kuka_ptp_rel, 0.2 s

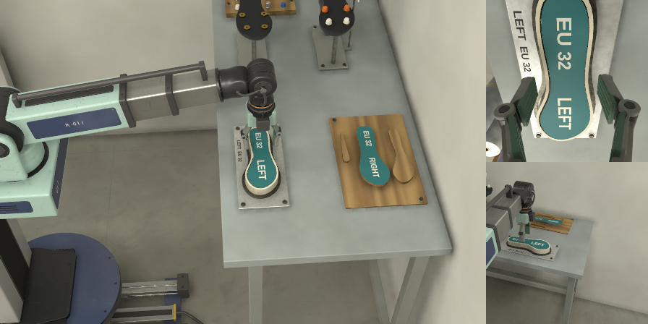R joints -2 98 88 88 0 -98 -91, 680 18 869, 0 0 -100, 100 5 0, 65. Torso joints 521. Base. Camera 589 -1201 2212, 2 65 -76, 100 -6 -2

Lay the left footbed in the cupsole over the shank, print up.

PTP_REL {A1 0.00, A2 3.26, A3 3.4, A4 3.4, A5 0.00, A6 -3.27, A7 0.00}
